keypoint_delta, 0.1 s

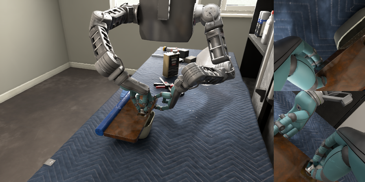R 18 415 661, 12 99 -4, 97 -13 -19, 14, tips 16 32 125, 24 61 125, 6 62 126, -10 43 56. L 78 451 770, -85 29 44, -26 -96 14, 15, tips 15 -36 123, 24 -66 125, 7 -66 126, -10 -42 56. Camera 530, 0 46 89, 100 1 0

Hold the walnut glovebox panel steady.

R500509501514498497486502503t501517494i498490497m500492497r500500500 L500499500504514498496486502t501487495i499508497m499508496r500500500
